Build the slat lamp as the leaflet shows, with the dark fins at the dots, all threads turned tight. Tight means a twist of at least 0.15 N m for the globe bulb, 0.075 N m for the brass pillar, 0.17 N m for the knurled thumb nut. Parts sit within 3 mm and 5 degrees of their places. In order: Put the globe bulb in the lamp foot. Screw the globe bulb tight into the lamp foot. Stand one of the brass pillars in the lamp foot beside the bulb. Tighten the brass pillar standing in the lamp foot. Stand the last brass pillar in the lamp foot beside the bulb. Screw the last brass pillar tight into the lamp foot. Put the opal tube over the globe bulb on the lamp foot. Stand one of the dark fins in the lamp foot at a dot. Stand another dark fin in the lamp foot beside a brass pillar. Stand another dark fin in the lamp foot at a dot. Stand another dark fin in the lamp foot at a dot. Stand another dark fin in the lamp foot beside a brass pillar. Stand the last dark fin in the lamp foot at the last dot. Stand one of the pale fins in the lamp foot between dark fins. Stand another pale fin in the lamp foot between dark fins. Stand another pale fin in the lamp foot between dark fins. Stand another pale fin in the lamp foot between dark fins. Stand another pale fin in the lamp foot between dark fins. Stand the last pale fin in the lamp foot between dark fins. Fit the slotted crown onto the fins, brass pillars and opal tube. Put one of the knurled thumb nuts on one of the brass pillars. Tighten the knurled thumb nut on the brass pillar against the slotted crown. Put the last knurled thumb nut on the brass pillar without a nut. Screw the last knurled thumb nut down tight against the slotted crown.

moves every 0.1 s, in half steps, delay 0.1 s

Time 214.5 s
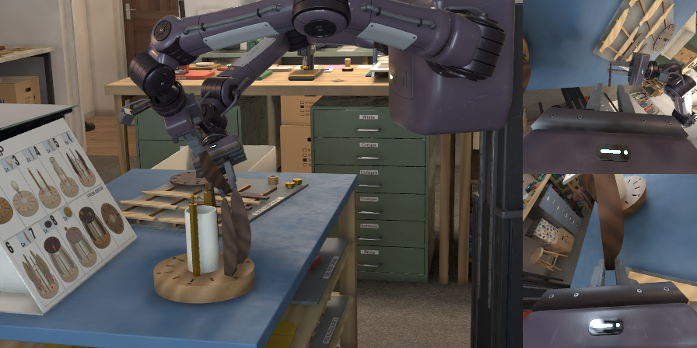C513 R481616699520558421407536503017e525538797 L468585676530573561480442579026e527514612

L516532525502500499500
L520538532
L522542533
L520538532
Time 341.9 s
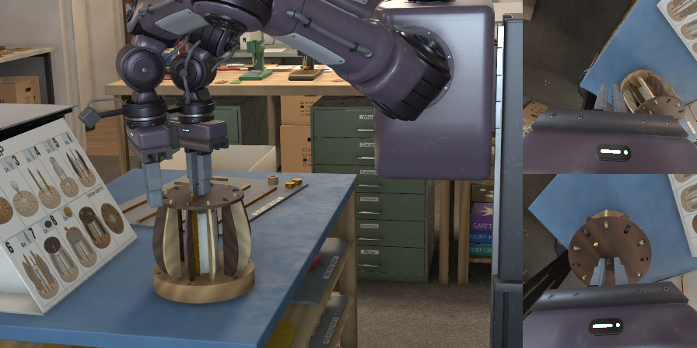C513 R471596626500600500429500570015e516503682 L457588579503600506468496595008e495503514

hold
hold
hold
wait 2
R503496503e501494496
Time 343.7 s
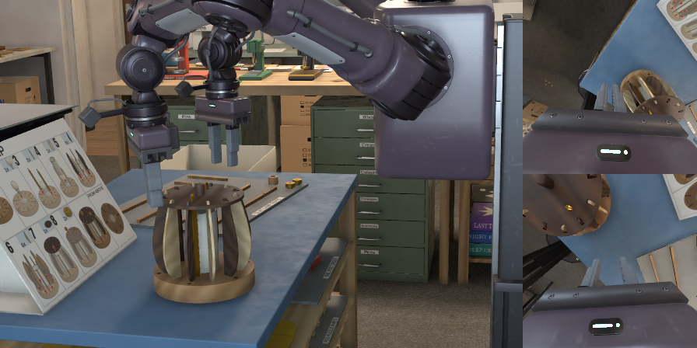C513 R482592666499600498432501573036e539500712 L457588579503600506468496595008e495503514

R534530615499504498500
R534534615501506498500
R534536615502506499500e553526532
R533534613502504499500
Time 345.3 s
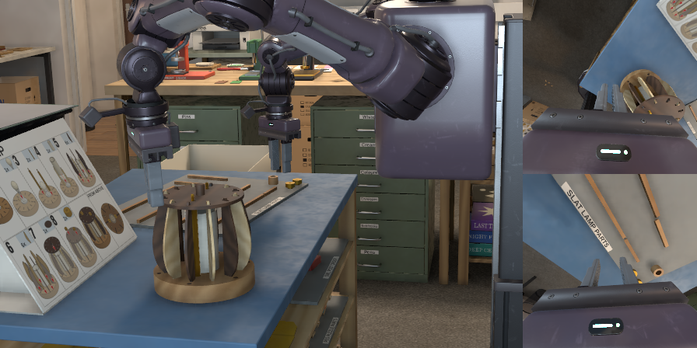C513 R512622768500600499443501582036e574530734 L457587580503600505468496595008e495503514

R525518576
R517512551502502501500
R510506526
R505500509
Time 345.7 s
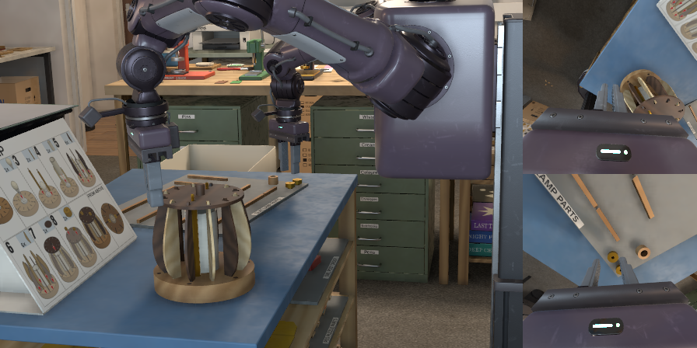C513 R518627786500600499445500583036e566533733 L457588580503600505468496595008e495503514

R502498501502500499500
hold
hold
hold
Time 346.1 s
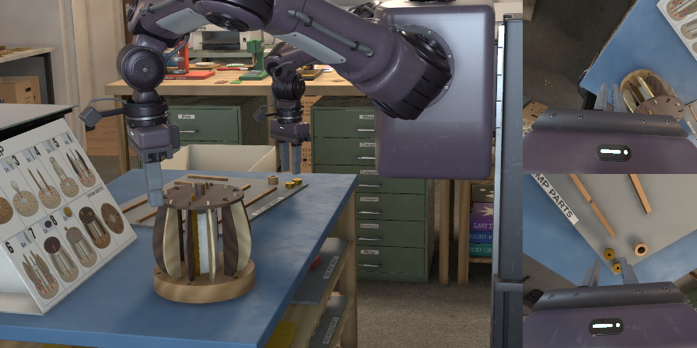C513 R518627788500600500445500583036e564533733 L457588580503600505468496595008e495503514

hold
R501496496
R500496494
R502496493
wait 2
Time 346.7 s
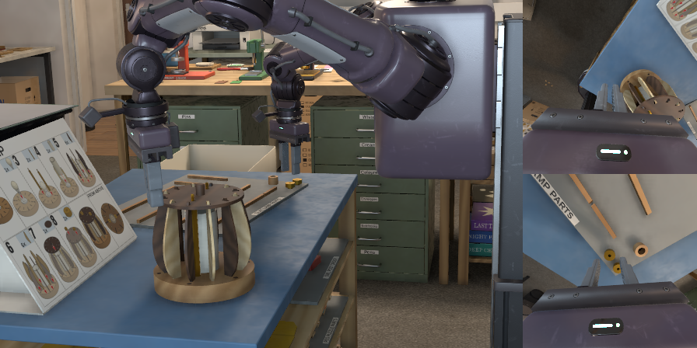C513 R518627787500600500445500583036e565533733 L457588580503600505468496595008e495503514

R501502496
R500506494
R500516494
R500524494
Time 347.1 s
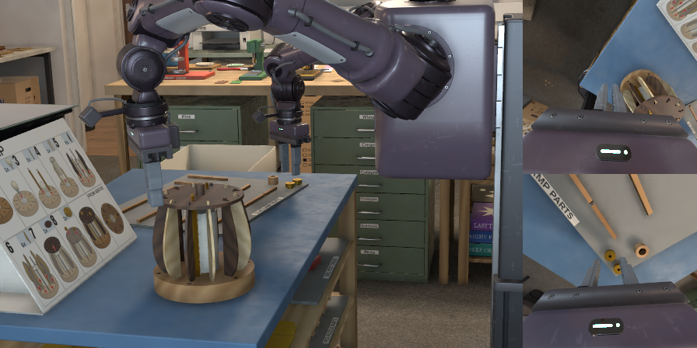C513 R518628787500600500445500583036e565533733 L457588580503600505468496595008e495503514

R500528494
R501526496
R501516496
R503506495500500500481
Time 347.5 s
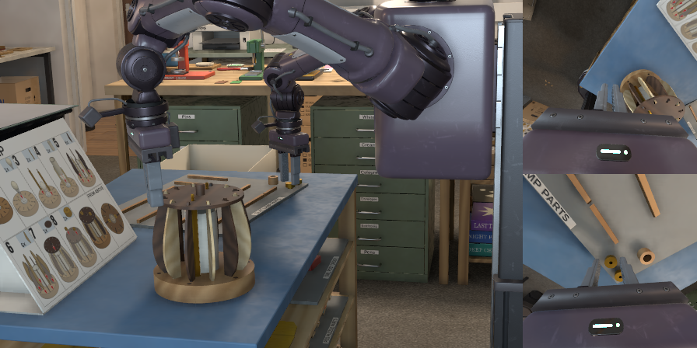C513 R517635786500600500445500583036e563536733 L457588580503600505468496595008e495503514

R503500497
hold
hold
hold
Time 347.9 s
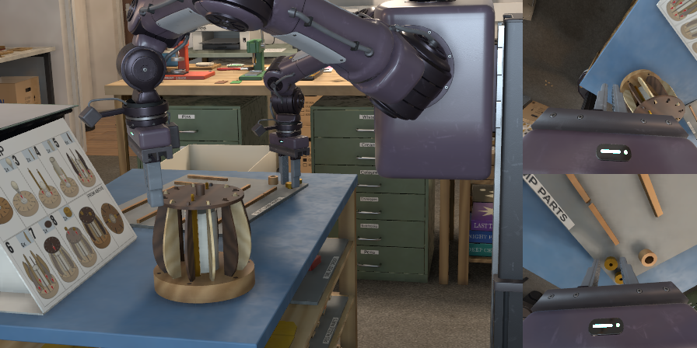C513 R517636786500600500445500583036e563536733 L457588580503600505468496595008e495503514

hold
hold
R501492496
R501482496
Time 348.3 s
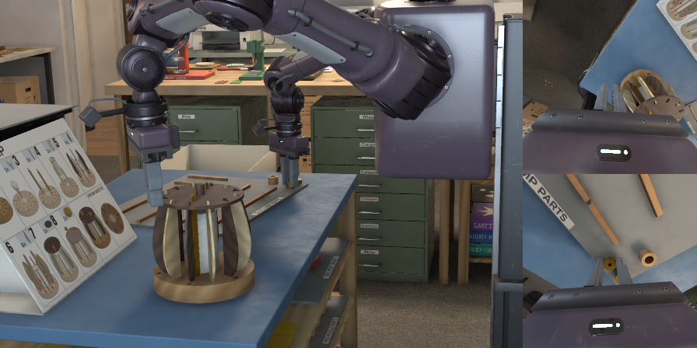C513 R517636786500600500445500583023e563536733 L457588580503600505468496595008e495503514

R501466489500498500500
R497454476500494500500
R488454451500486500500
R481458428500480500500
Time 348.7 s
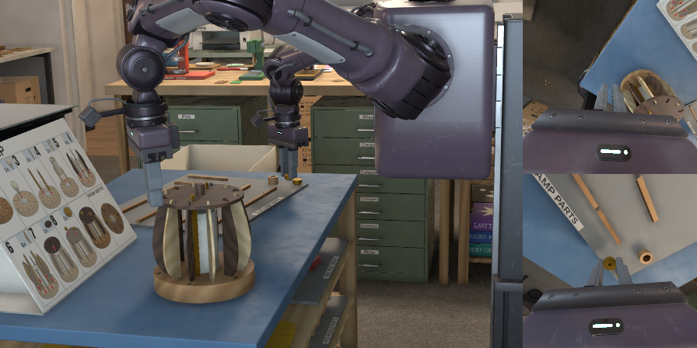C513 R516628783500600500442500581023e566533734 L457588580503600505468496595008e495503514

R475462409500474500500
R472466398500468500500
R470468392500466500500
R470466392499466498500
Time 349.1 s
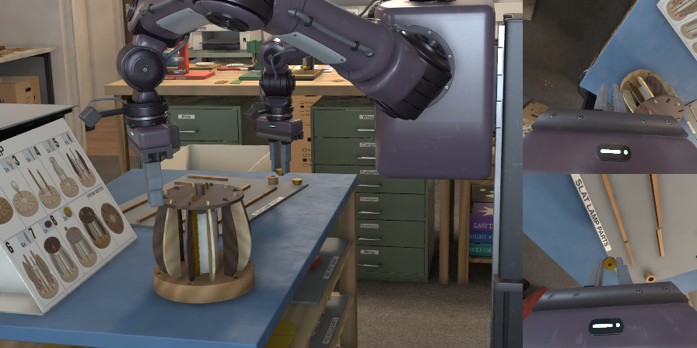C513 R510621763500600501425499567023e576531734 L457588580503600505468496595008e495503514

R468466393498466499500
R468468391498466501500
R468466391500466500500
R470466390500466500500
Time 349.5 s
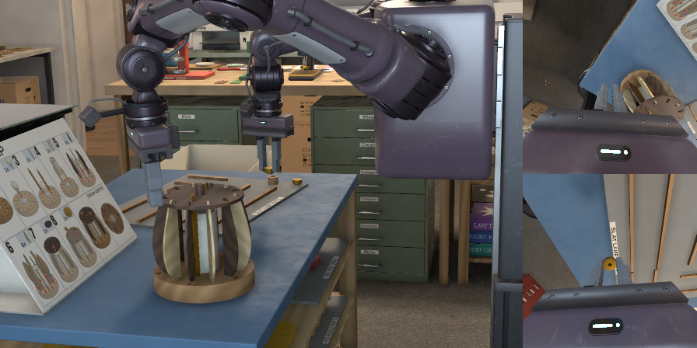C513 R503614739500600501410499545023e576529734 L457588580503600505468496595008e495503514

R470466390498466501500
R470466390498466499500e446460487
R468466391498466499500e438450481
R468466393500466500500e436448475
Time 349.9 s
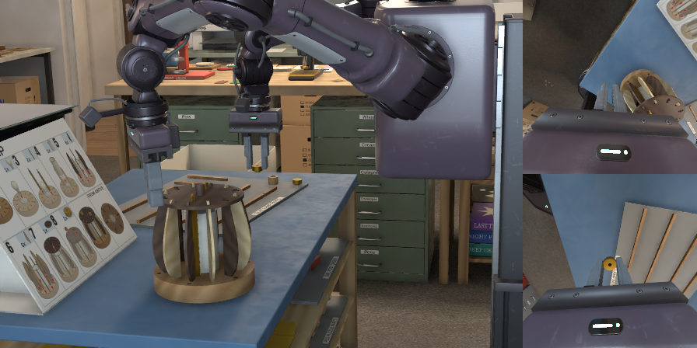C513 R496607715500600501402500519023e568524733 L457588580503600505468496595008e495503514

R470468392500468500500e435448469
R470466392500468500500e431454464
R470468392498466501500e430450454
R468468393498466501500e430452448
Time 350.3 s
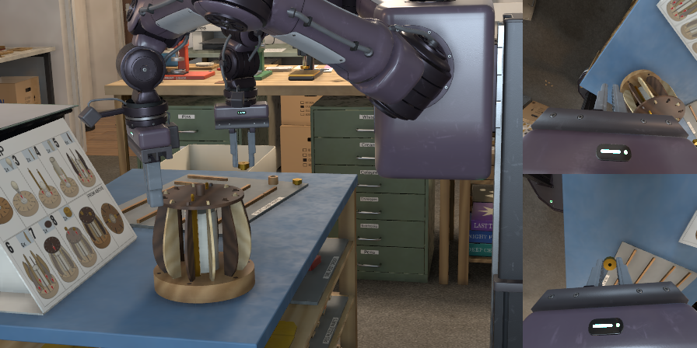C513 R489599691500600501400500494023e554513726 L457588580503600505468496595008e495503514

R468466393500466500500e431462443
R470466392500466500500e434466438
R468466393498466501500e441456426
R469466394498466501500e446458422
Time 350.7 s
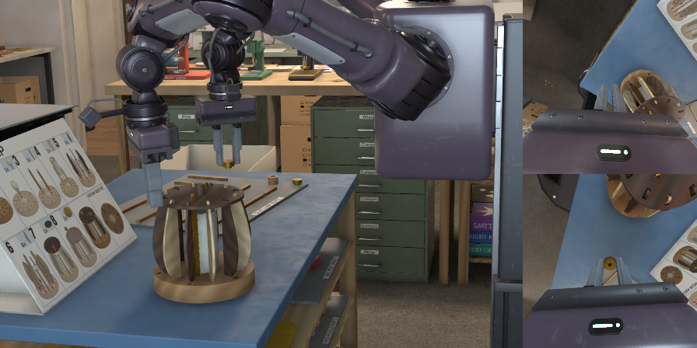C513 R482592667500600501405500468023e539503714 L457588579503600505468496595008e495503514

R471468394498466501500e446472422
R472470398498468501500
R475476416500474500500
R481482435500478500500
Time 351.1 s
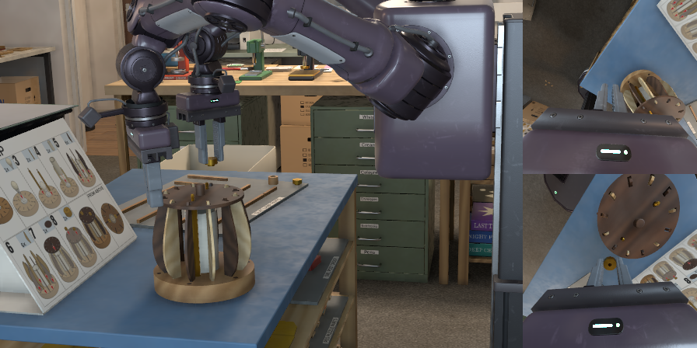C513 R475586644500600500416500445023e528496696 L457588579503600505468496595008e495503514

R490490459498486501500
R499496482499494502500
hold
R502500501
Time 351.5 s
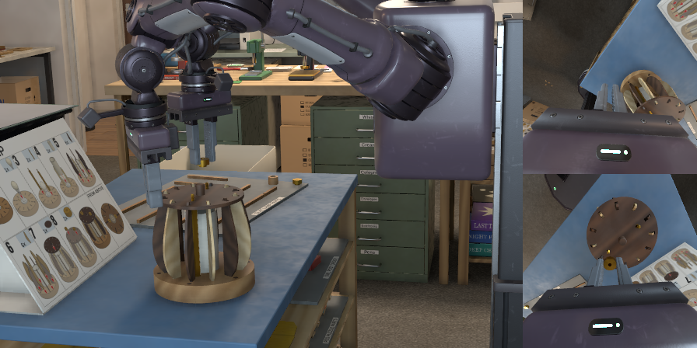C513 R473584636500600500422500438023e524494688 L457588579503600506468496595008e495503514

R502500501500500500500
hold
R502498501
hold
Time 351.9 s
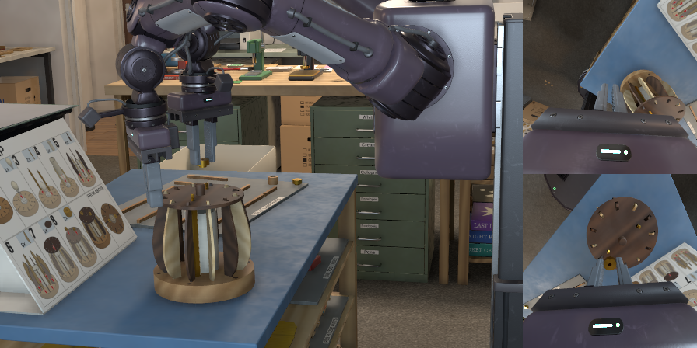C513 R473584636500600500422500438023e524494688 L457588579503600506468496595008e495503514

R504498505
R504498507
hold
R503500503
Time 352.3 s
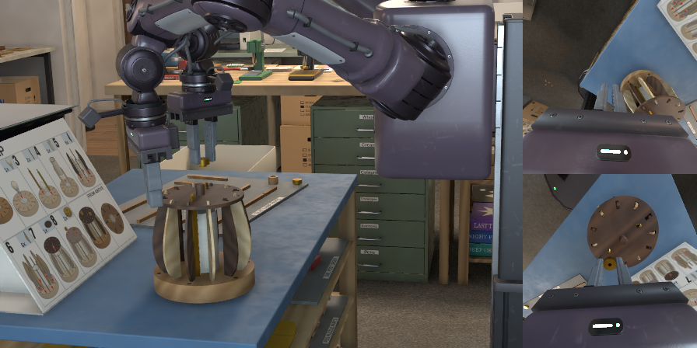C513 R473584637500600500422500438023e524494688 L457588579503600506468496595008e495503514

hold
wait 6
R504500501
R506504498
R508512498
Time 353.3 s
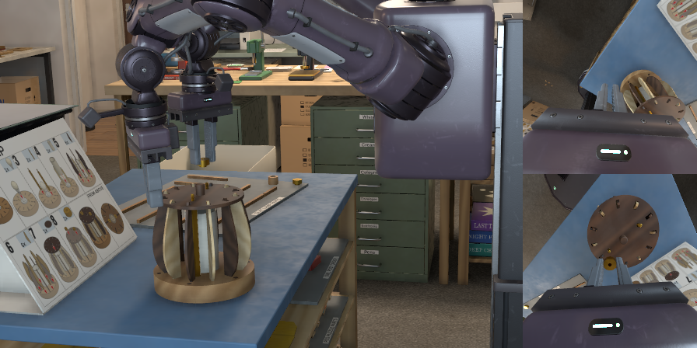C513 R473585637500600500422500438023e524494689 L457588579503600506468496595008e495503514

R510518497
R508520498
R505520496
R506514498
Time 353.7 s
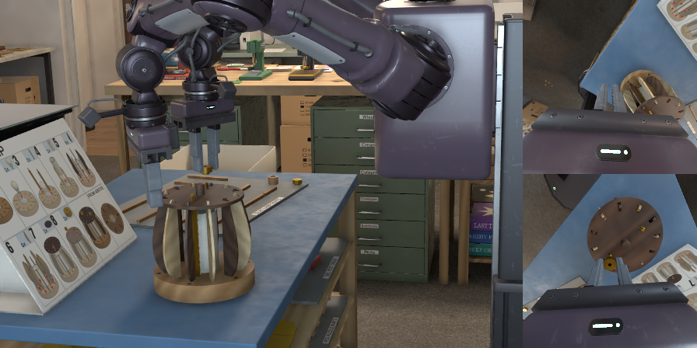C513 R474588636500600500422500438023e523496689 L457588579503600506468496595008e495503514

R504506501
hold
hold
R502500501
R502502501
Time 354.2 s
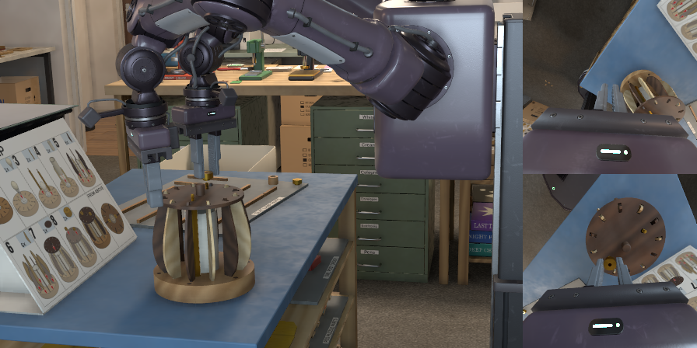C513 R474590636500600500422500438023e522497689 L457588579503600506468496595008e495503514

hold
R503504503
R505508503
R504510501
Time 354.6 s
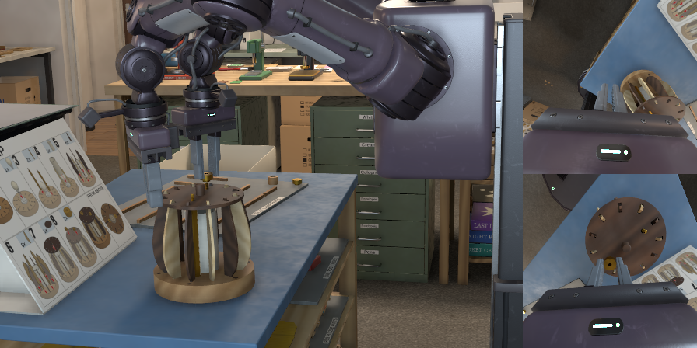C513 R474591636500600500422500438023e522498689 L457588579503600506468496595008e495503514

R502510501
R502510501
R502508501
hold
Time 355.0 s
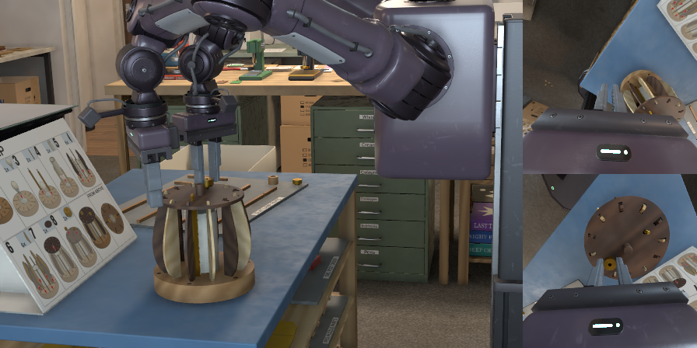C513 R474594635500600500422500438023e521499689 L457588579503600506468496595008e495503514

R502498501
R503498503
hold
hold
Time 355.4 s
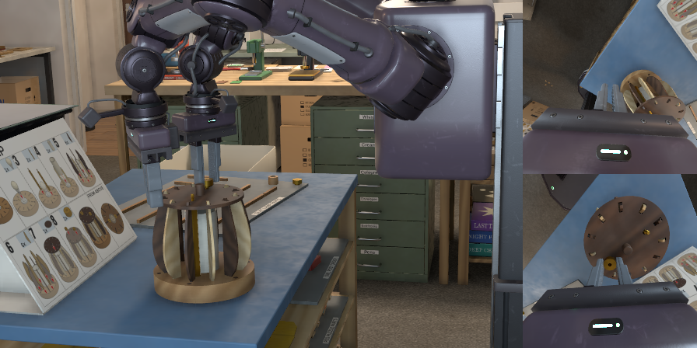C513 R474594636500600500422500438023e521499689 L457588579503600506468496595008e495503514

hold
hold
R503498503499546498500
R502500501499592498500
R503500503500608500500e491520505
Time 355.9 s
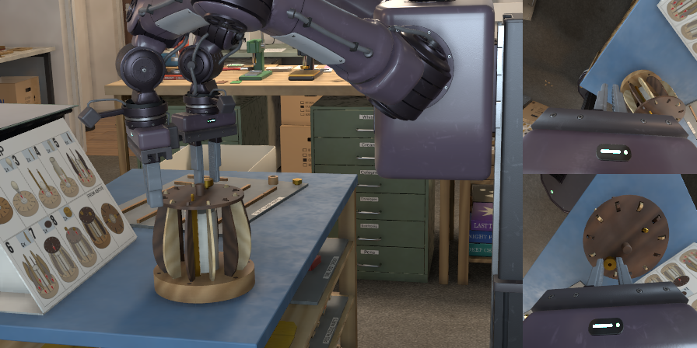C513 R474594635500600500413500450023e521500690 L457588579503600506468496595008e495503514

R503500503500610500500e496506499
R503500503500608500500e495504497
R503500503502608499500e496500495
R503500503500610500500e496502495
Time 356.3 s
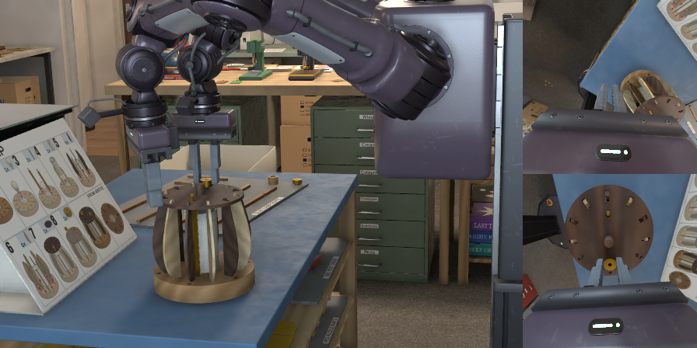C513 R474594635500600500405500530023e520502691 L457588579503600506468496595008e495503514

R503500503500610500500e499500496
R503500503500608500500e497502497
R503500503500608500500e496502493
R503500503500610500500e497502497
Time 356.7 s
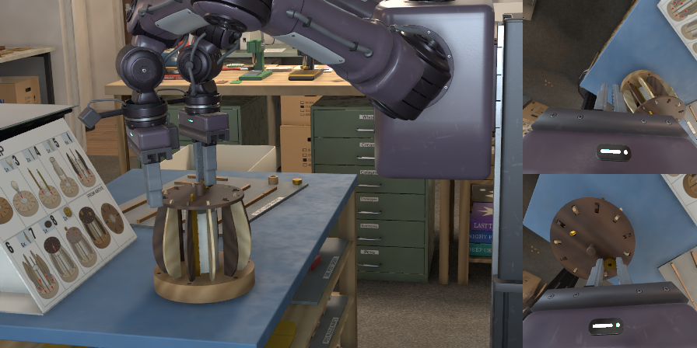C513 R474594636500600500459500591023e520502691 L457588579503600506468496595008e495503514

R505500503500610500500e498500494
R505500503500608500500
R505500503499608498500e497504497
R505500503499610498500e497502497
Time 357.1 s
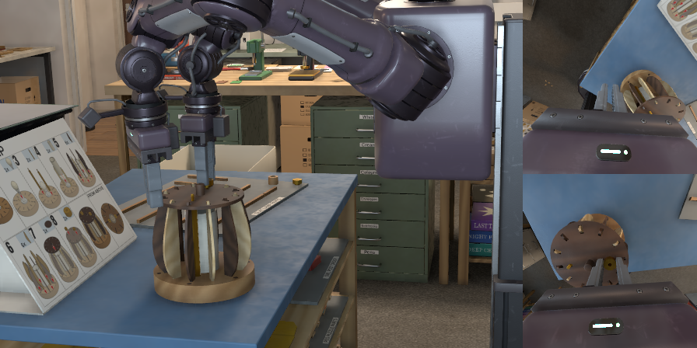C513 R474594636500600500540500592023e520503691 L457588579503600506468496595008e495503514

R505500503500610500500e496500495
R505500503500608500500e495504497
R505500503500608500500e498498494
R505500503500610500500
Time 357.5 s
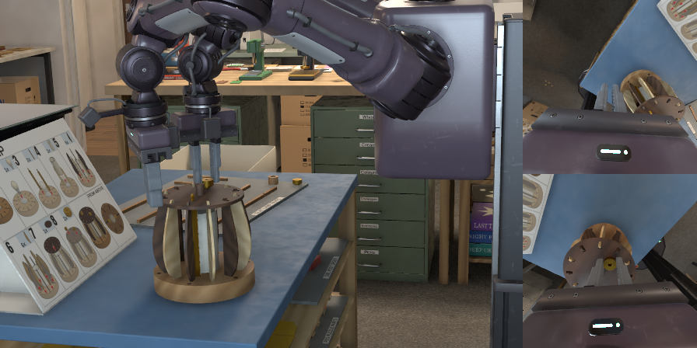C513 R474594636500600500595500531023e520502691 L457588579503600506468496595008e495503514

R505500503500610500500e496502495
R505500503499608498500e496500495
R504500501499608498500e496502495
R504500501500610500500e496504495
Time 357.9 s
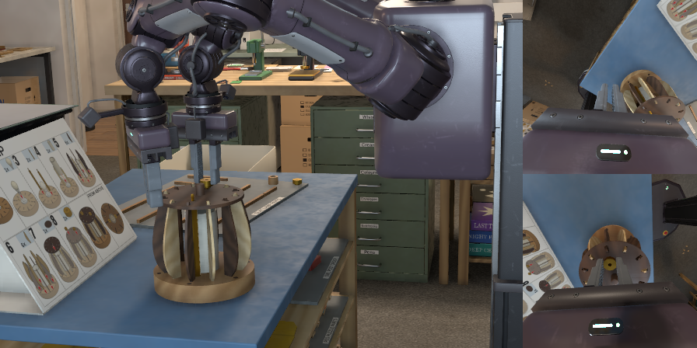C513 R474594636500600500587500450023e520502691 L457588579503600506468496595008e495503514

R504500501500610500500e496502495
R504500501500608500500e497502497
R504500501500600500510
R502500501500562500500
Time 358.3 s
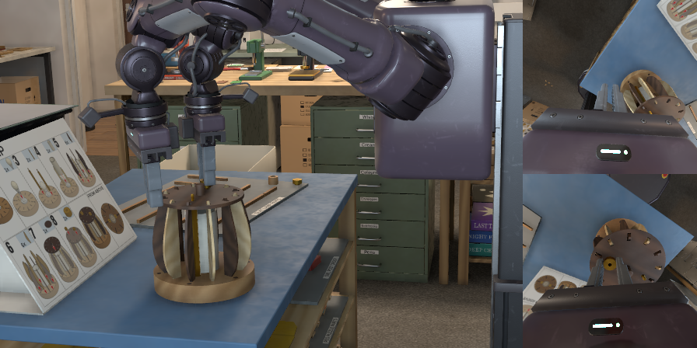C513 R474594636500600500521500402023e520502691 L457588579503600506468496595008e495503514

R503500503499522498500
hold
R502500501
hold
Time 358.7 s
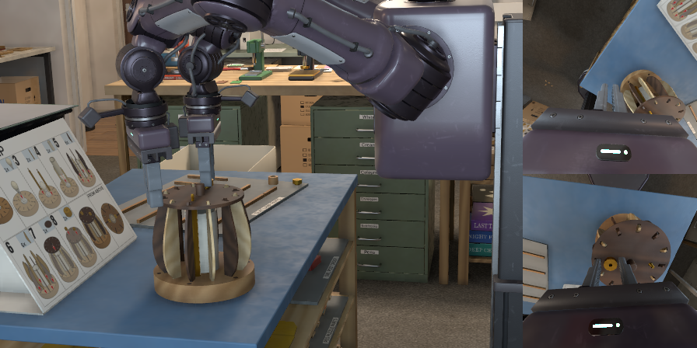C513 R474594636501600500493500400033e520504692 L457588579503600506468496595008e495503514

hold
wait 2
R502498501501452502500e504486493
R502498501501406502500
R502498501500392500500e506476486
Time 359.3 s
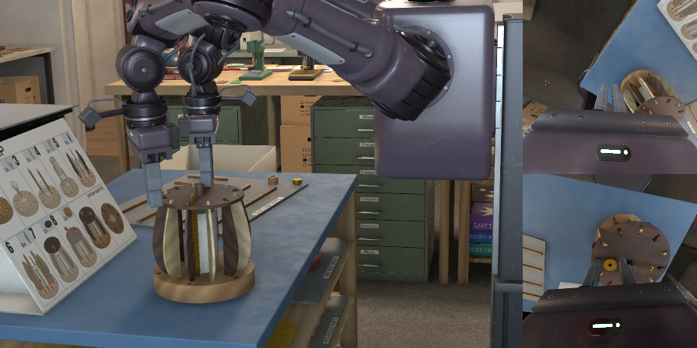C513 R474594636500600500508500400033e520503691 L457588579503600506468496595008e495503514

R502498501500390500500
R502498501498390501500e508476483
R502498501500390500500
R502498501500390500500
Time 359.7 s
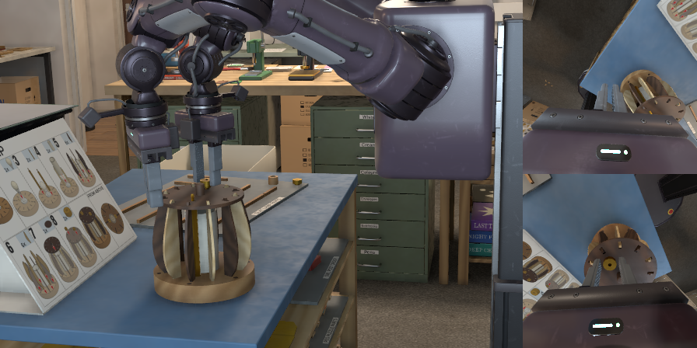C513 R474594636500600500580500440033e522497688 L457588579503600506468496595008e495503514

R502498499500390500500e508476479
R502498501500392500500
R502498501500392500500e510474476
R504500501498390501500
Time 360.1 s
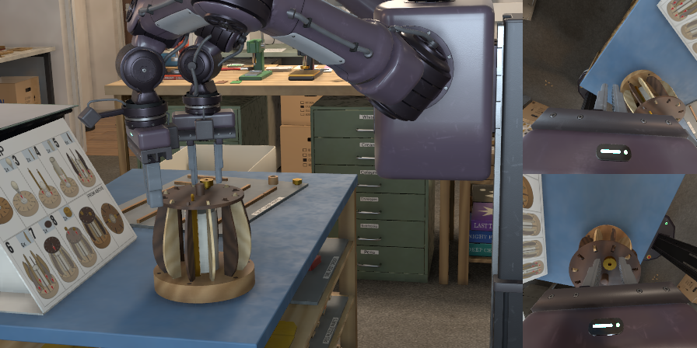C513 R474594636500600500598500519033e524492684 L457588579503600506468496595008e495503514

R502500501499390502500
R502498501501390502500
R502498501500392500500e501494489
R502498501500392500500e496504499
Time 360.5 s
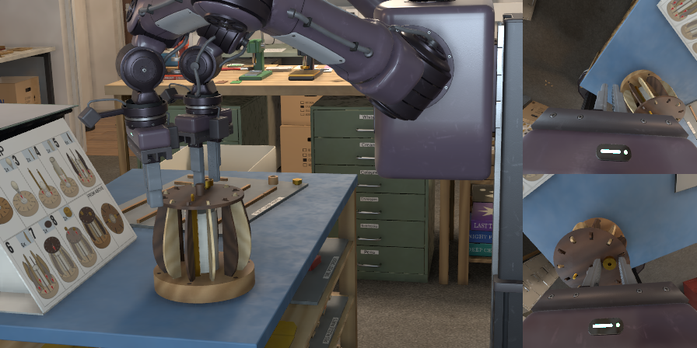C513 R474594636500600500550500587033e527486679 L457588579503600505468496595008e495503514

R502498501500390500500e495506504
R502498501500390500500
R502500501500390500500e499500496
R504498501500390500500e495508504
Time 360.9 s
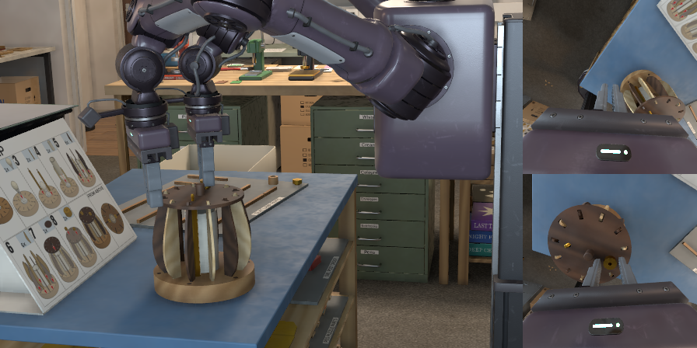C513 R474594636500600500469500595033e527486679 L457588579503600505468496595008e495503514

R503498503498390501500e497506503
R501498502498392501500e498500499
R502500501500392500500e497502497
R504500501500390500500e496502495
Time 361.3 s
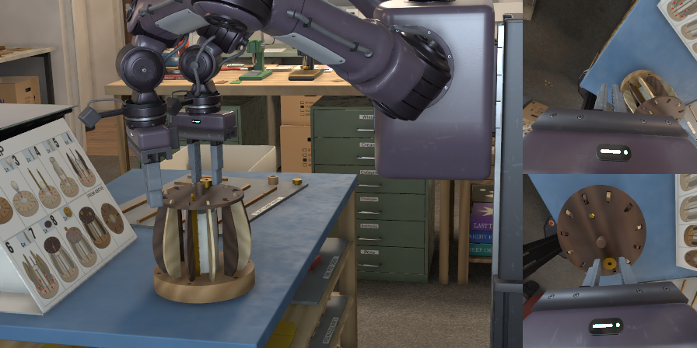C513 R474594636500600500408500540033e527486679 L457588579503600506468496595008e495503514

R504498501500390500500e497502497
R502498501501390502500e496504501
R502500501500398500484
R502500501500436500500
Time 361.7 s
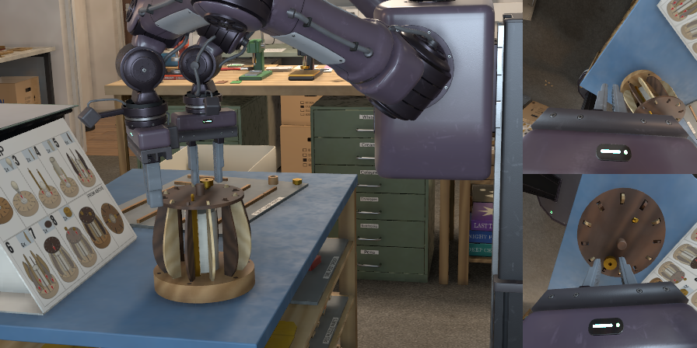C513 R474594636500600500409500458033e527486679 L457588579503600506468496595008e495503514

hold
hold
hold
hold
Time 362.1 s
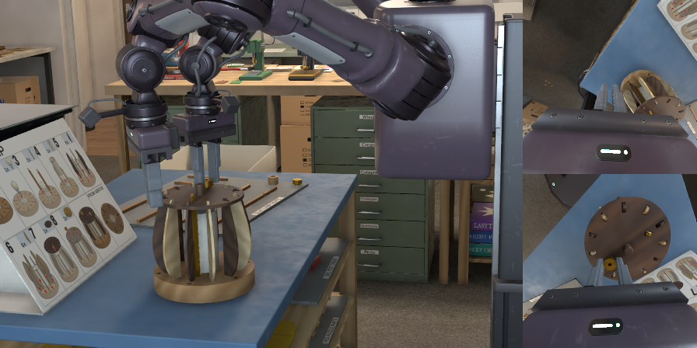C513 R474594636500600500425500434023e528485678 L457588579503600506468496595008e495503514

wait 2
R503498503500546500500
R503498503500594500500
R503498503500608500500
R503498503500610500500
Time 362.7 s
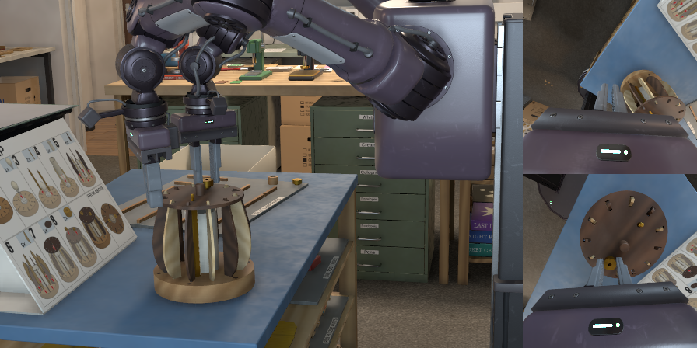C513 R474594636500600500407500464023e526488680 L457588579503600506468496595008e495503514

R503498503500610500500
R505498503500610500500
R505498503500610500500
R503498503500610500500
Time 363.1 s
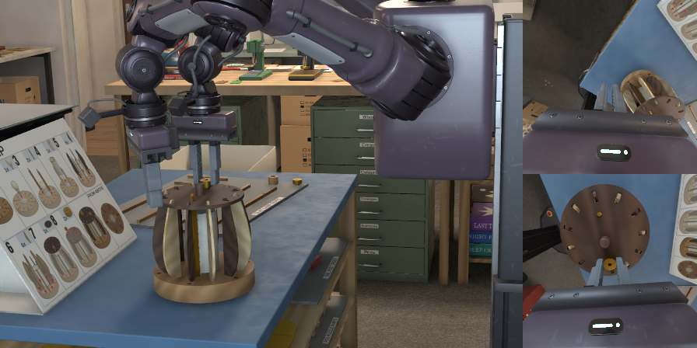C513 R474594636500600500411500546023e523494686 L457588579503600506468496595008e495503514

R505498503500610500500
R505498503500610500500e488524510
R505498503500610500500
R504498501500610500500
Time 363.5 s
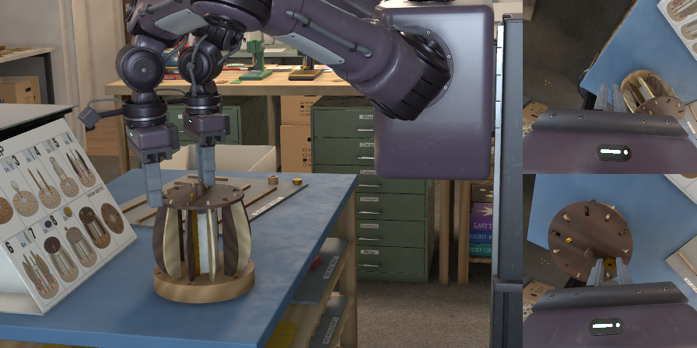C513 R474594636500600500476500597023e521500690 L457588579503600506468496595008e495503514

R504498501500610500500e495506497
R505498503500608500500
R504498501500608500500e498498494
R504498501500610500500e498498494
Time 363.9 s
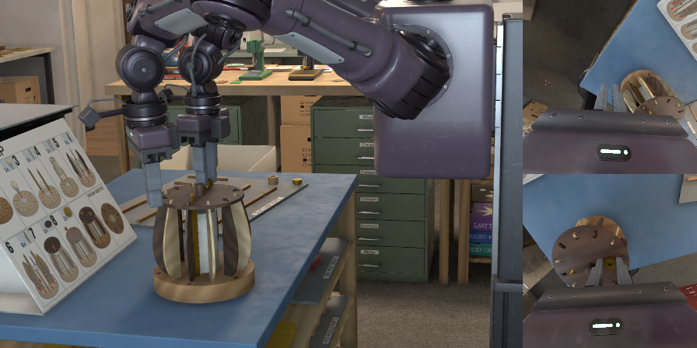C513 R474594636500600500556500583023e520503691 L457588579503600506468496595008e495503514

R504498501500610500500e498498494
R504498501499610498500e497504497
R504498501500610500500e497502497
R504498501500610500500e498504499
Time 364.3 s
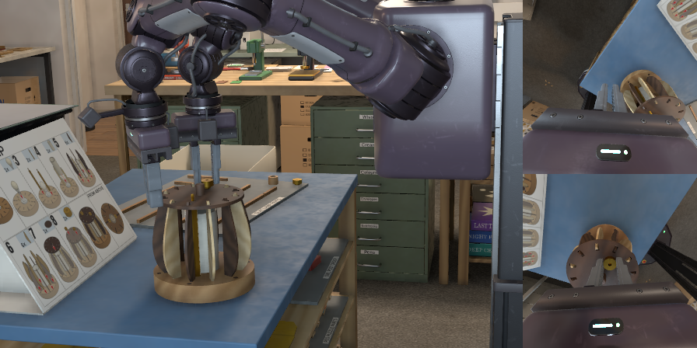C513 R474594636500600500599500512023e520502691 L457588579503600506468496595008e495503514

R502498501500610500500e499500496
R502498501500610500500e498502499
R502498501500610500500e500498500
R502498501498610501500e498502499
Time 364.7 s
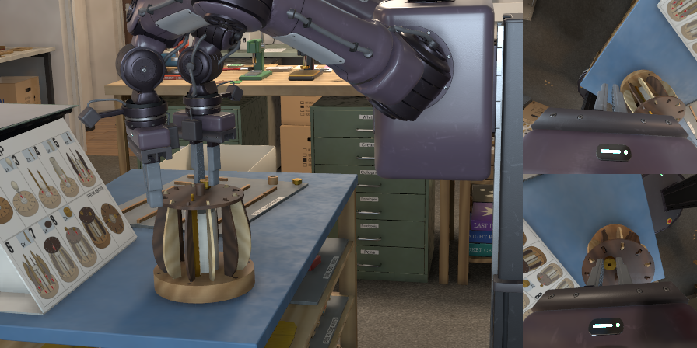C513 R474594636500600500575500434023e520502691 L457588579503600506468496595008e495503514

R502498501500610500500
R502498501500602500510
R503498503498562501500e498512507
R503498503498522501500
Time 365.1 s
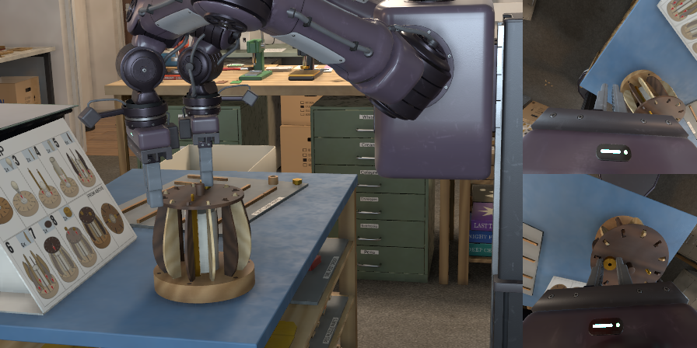C513 R474594636500600500503500400023e519505692 L457588579503600506468496595008e495503514

hold
hold
hold
hold
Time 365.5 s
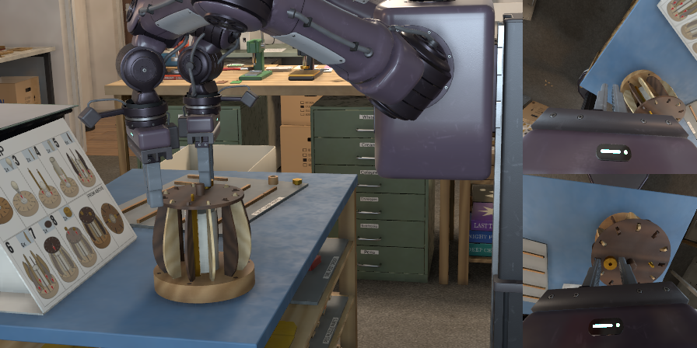C513 R474594636500600500493500400033e519505692 L457588579503600506468496595008e495503514

hold
hold
R504500499
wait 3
R504498501500452500500
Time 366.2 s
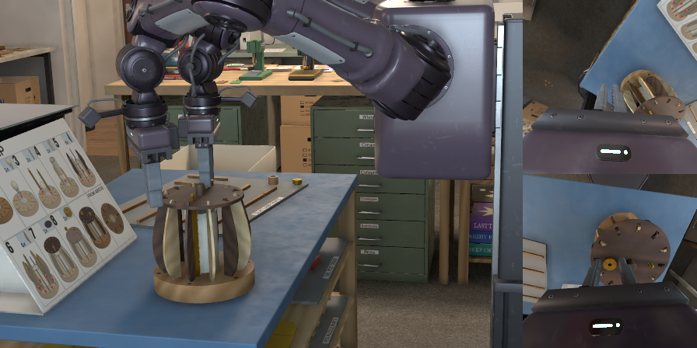C513 R474594636500600499493499400033e519505692 L457588579503600506468496595008e495503514

R504498501500406500500
R502498501501392502500e506476484
R502498501501390502500
R502498501500390500500
